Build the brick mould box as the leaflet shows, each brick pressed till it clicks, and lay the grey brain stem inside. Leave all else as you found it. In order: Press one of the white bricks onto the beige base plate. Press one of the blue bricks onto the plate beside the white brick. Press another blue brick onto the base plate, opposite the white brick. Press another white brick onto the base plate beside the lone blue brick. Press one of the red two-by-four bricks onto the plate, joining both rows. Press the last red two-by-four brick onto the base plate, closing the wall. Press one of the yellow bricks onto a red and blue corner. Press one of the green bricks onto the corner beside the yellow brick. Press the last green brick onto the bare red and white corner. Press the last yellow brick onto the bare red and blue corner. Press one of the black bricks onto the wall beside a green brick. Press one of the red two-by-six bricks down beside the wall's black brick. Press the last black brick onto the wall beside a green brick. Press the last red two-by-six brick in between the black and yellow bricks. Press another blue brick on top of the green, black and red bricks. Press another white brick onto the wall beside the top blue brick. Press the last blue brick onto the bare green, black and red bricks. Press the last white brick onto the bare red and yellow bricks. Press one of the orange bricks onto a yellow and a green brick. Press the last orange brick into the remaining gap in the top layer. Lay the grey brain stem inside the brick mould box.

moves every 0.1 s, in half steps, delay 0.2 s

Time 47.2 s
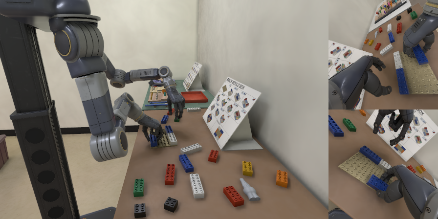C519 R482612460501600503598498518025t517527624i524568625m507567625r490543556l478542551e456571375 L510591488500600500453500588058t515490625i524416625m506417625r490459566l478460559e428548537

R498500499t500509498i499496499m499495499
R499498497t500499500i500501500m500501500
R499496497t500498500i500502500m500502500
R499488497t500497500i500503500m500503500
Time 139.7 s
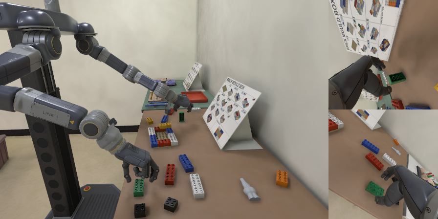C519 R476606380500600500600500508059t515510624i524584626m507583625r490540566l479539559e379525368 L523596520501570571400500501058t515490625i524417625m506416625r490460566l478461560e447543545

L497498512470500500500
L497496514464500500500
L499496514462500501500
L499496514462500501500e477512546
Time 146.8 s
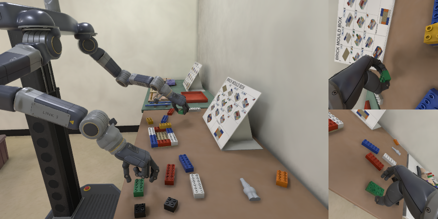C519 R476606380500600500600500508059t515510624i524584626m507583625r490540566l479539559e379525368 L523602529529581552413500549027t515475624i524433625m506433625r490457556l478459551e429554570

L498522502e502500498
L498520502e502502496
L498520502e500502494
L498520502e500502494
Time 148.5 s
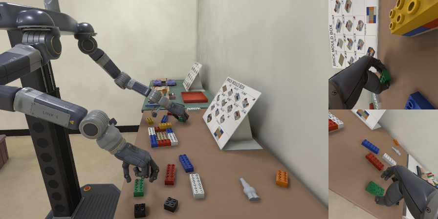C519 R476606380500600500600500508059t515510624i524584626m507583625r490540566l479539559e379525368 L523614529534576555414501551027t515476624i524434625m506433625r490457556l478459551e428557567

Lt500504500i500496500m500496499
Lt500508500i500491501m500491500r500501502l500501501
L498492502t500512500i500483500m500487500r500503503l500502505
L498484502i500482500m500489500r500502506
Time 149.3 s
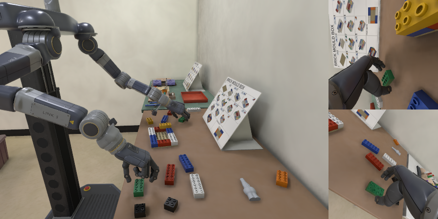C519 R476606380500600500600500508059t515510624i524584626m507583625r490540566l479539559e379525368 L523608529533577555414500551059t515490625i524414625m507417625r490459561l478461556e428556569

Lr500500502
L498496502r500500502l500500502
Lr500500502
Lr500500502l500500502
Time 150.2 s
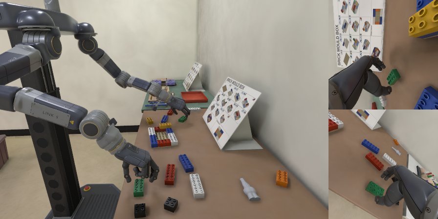C519 R476606380500600500600500508059t515510624i524584626m507583625r490540566l479539559e379525368 L523606529529582550414500551058t515490625i524417625m507417625r490460566l478461560e428555570

L507496516467502518500
L505496516467502520500
L505496514467500520500
L505496514465500520500
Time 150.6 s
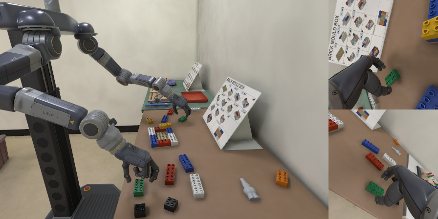C519 R476606380500600500600500508059t515510624i524584626m507583625r490540566l479539559e379525368 L524605531517594529415500552058t515490625i524417625m507417625r490460566l478461560e430551575

L505498514465502520500
L507498514467502518500
L503502510475500516500
L500502506485500509500
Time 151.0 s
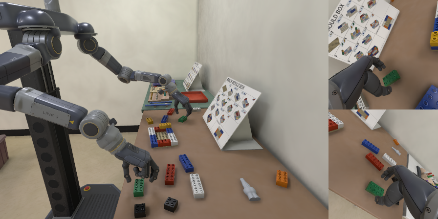C519 R476606380500600500600500508059t515510624i524584626m507583625r490540566l479539559e379525368 L525606533505600507415500553058t515490625i524417625m507417625r490460566l478461560e432548577

L498500502492500505500
hold
hold
L498500500
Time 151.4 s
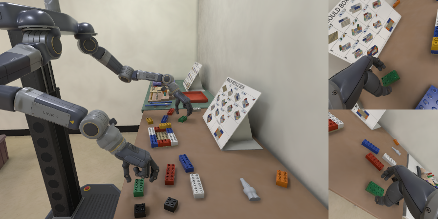C519 R476606380500600500600500508059t515510624i524584626m507583625r490540566l479539559e379525368 L526606533500600500415500553058t515490625i524417625m507417625r490460566l478461560e433548577

L498502500t500496500i500504500m500504500
L498510500t500488500i500512500m500512500
L498520500i500512500m500512500
L498526500500502500500t500489500i500512500m500512500
L498526500t500491500i500505500m500505500
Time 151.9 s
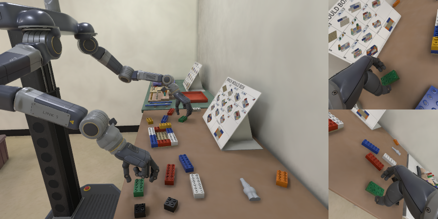C519 R476606380500600500600500508059t515510624i524584626m507583625r490540566l479539559e379525368 L526608533500600500415500553040t515481625i524426625m507426625r490460566l478461560e433548576

L498522502t500497500i500505500m500505500
L498514502t500496500
Lt501491498i500505499m500505499r500500499l501500499
Lt502481495i499509498m499508497r500500497l501500497
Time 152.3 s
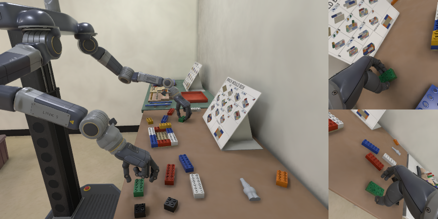C519 R476606380500600500600500508059t515510624i524584626m507583625r490540566l479539559e379525368 L526613533500600500416500554029t515476625i524432626m507432626r490460566l478461560e433549574

L496502502t502478493i499510497m499510496
Lt502482495i499509498m499508497r500500497
Lt502484495i499508497r500500497l501500497
Lt501485496i499507498m500507498
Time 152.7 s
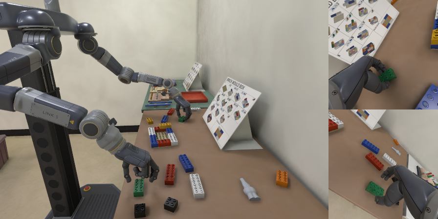C519 R476606380500600500600500508059t515510624i524584626m507583625r490540566l479539559e379525368 L526613533500600500416500554026t515475624i524433625m506433625r490460562l479461556e433549574

Lt501486496m500506498r500500497
Lt502484496m500507498r500500497l500500498
Lt502483495i499508498m500507497l500500498
Lm500508497r500499497
L498500500l500499498
Lt502482495i499509498
Lt502481495r499499499
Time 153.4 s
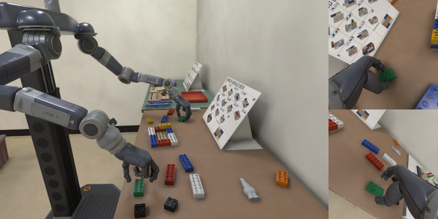C519 R476606380500600500600500508059t515510624i524584626m507583625r490540566l479539559e379525368 L526613533500600500416500554026t515475624i524433625m507433625r491459557l479460552e433549574

L498492500l500499499
L496480500r499499499
L494460496500502498500
L487446491500506498500e499488520
L472444478500514500500t502483495r500499499l500499500e498488522
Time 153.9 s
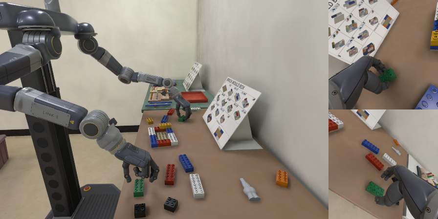C519 R476606380500600500600500508059t515510624i524584626m507583625r490540566l479539559e379525368 L525611533500600500416500554026t515474624i524433625m507433625r490458556l478459551e432549576

L457450463498522502500
L442464450500530502500
L434476440500536500500
L427488435498538500500
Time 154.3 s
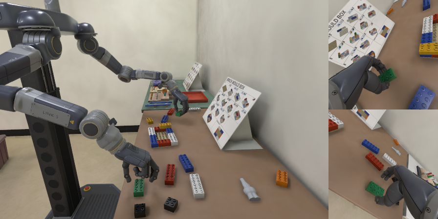C519 R476606380500600500600500508059t515510624i524584626m507583625r490540566l479539559e379525368 L519599526500600500423500564026t515474624i524433625m507433625r490457556l478458551e430548580

L427494435500540500500
L427498437500540500500e498504496
L427500435500538502500e502502494
L427500435500538502500e503504490
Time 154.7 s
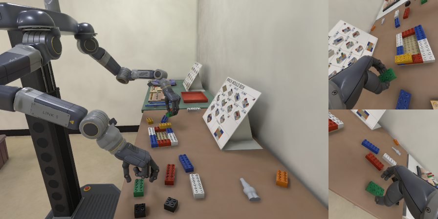C519 R476606380500600500600500508059t515510624i524584626m507583625r490540566l479539559e379525368 L503597512501600500445500584026t515474624i524433625m507433625r490457556l478458551e427551579

L429500435498538500500e505504486
L432504439498536500500
L438510446500532500500
L460514467500520502500
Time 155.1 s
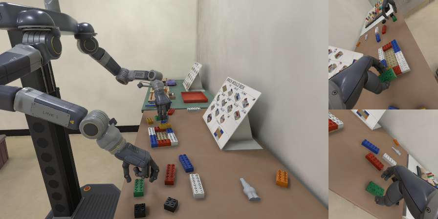C519 R476606380500600500600500508059t515510624i524584626m507583625r490540566l479539559e379525368 L486598496501600500475500597026t515474624i524433625m507433625r490457556l478458551e428552577

L483516487498510502500
hold
L498502502
hold
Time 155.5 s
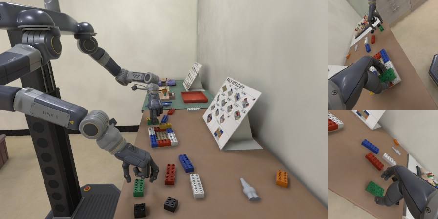C519 R476606380500600500600500508059t515510624i524584626m507583625r490540566l479539559e379525368 L481601491500600500485500599026t515474624i524433625m507433625r490457556l478458551e428553575

hold
L500508504
L502516504498500502500
L502520504
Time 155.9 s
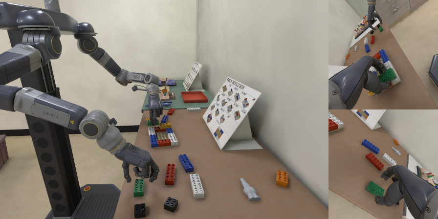C519 R476606380500600500600500508059t515510624i524584626m507583625r490540566l479539559e379525368 L481601491500600500485500599026t515474624i524433625m507433625r490457556l478458551e428553574

L500518504
L500512502
L502506502
L500506502
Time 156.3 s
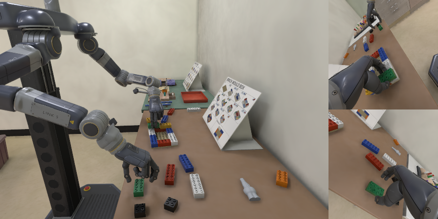C519 R476606380500600500600500508059t515510624i524584626m507583625r490540566l479539559e379525368 L482605491499600499485501599026t515474624i524433625m507433625r490457556l478458551e427554573

L498508502
L498506502
hold
Lt501482495i498510497
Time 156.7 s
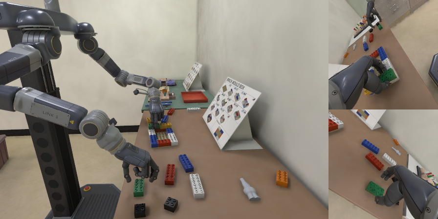C519 R476606380500600500600500508059t515510624i524584626m507583625r490540566l479539559e379525368 L482606491499600499485501599026t515475624i524433625m507433625r490457556l478458551e427554573

Lt501481495m499509497
R498500502t500505500i500496500m500496500 Lt502477493i498512496m499511496
R494510502500502500500t500512500i500488500m500488500 Lt503468488i498516495m499515494
R492520503t500512500m500488500 Lt504467488
R492526503500502500500t500511500i500488500m500488500 Li498517495m499516494
R494526502t500509500i500494500m500495500
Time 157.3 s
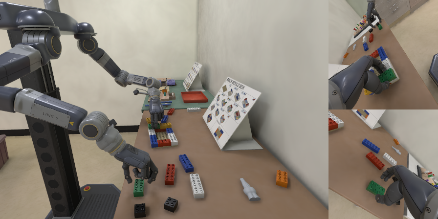C519 R475608380500600500600500507040t515519624i524574626m507573625r490540566l479539559e379526368 L482606491499600499485501599025t515474624i523434625m506434625r490457556l478458551e427554573

R496520502t500502500i500494500m500495500 L500510502
R498514502 L500514502
Rt501509498i499494499m500495499r500500499l500500499 L498520504t504466487
Rt502520494i499491497m499491496r500500497l500500498 L498526504
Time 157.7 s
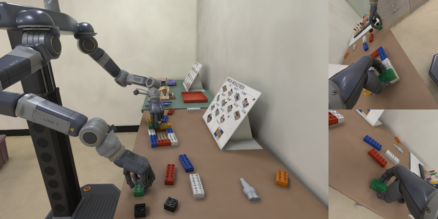C519 R475613380500600500600500506030t515523625i524568626m507567626r490540566l479539559e379529370 L482606491499600499485501599025t515474624i523434625m506434625r490457556l478458551e427554573

Rt503526492i499489496m499490495l501500497 L498528502
Rt502522493i499491497m499491496r500500497 L500526504
Rt502521494i499489497m500490497r500500497l501501497 L500526504
hold
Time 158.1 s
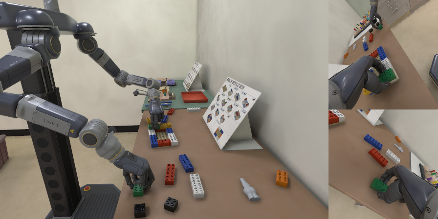C519 R474613380500600500600500507026t515526624i524567625m506567625r490540563l479539557e379529370 L482607491499600498485502599025t515474624i523434625m506434624r490457556l478458551e427555572

Rr500500497l500500498 L500518504
R502500500t502519495r500500497l500500498 L498510504
Rt501518495i498490498m499491497l500500498 L498506504
Rt501517496i498491498r500501498l500501498 L500502504e506494504
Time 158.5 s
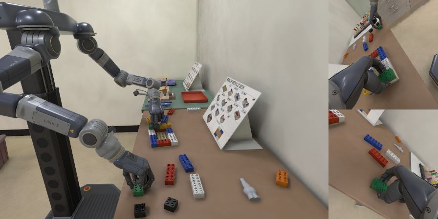C519 R475613380500600500600500507026t515525624i524566625m507567625r490540559l479539554e379529370 L482607491499600498485501599025t515474624i523434625m506434624r490457556l478458551e427555573

Rt501517496i499492498m499492497
Rt501516496r499501499l500501499 L498502502500500500500
Rt502515496i499493498m500493498r499501499l500501499
hold
